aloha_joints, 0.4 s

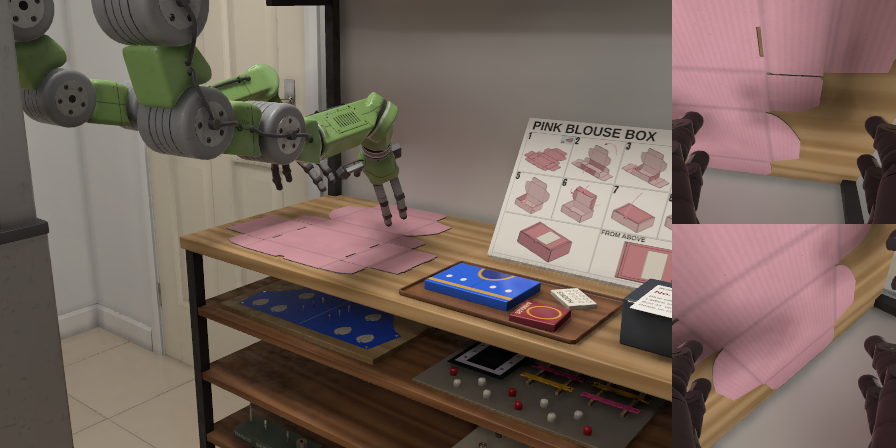R joints -5 16 49 29 42 -69 -47, 740 -60 879, 54 38 -75, 24 78 57, 126, tips 18 -74 147, 18 74 147, -18 74 147, -18 -74 147. L joints -1 24 43 33 35 -93 -62, 720 149 878, 37 -14 -92, 5 99 -13, 126, tips 18 74 147, 18 -74 147, -18 -74 147, -18 74 147. Torso joints 695. Base. Camera -516 -1045 1266, 72 64 -28, 66 -75 -1
[-0.024, 0.418, 0.747, 0.579, 0.620, -1.620, -1.090, 1.00, 0.018, 0.074, 0.147, 0.018, -0.074, 0.147, -0.018, -0.074, 0.147, -0.018, 0.074, 0.147, -0.081, 0.284, 0.854, 0.511, 0.734, -1.210, -0.821, 1.00, 0.018, -0.074, 0.147, 0.018, 0.074, 0.147, -0.018, 0.074, 0.147, -0.018, -0.074, 0.147, 0.695, 0.000, 0.000, 0.000]

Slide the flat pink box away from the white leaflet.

[-0.024, 0.417, 0.748, 0.579, 0.620, -1.620, -1.090, 1.00, 0.018, 0.074, 0.147, 0.018, -0.074, 0.147, -0.018, -0.074, 0.147, -0.018, 0.074, 0.147, -0.057, 0.412, 0.828, 0.432, 0.629, -1.478, -1.020, 1.00, 0.018, -0.074, 0.147, 0.018, 0.074, 0.147, -0.018, 0.074, 0.147, -0.018, -0.074, 0.147, 0.695, 0.000, 0.000, 0.000]
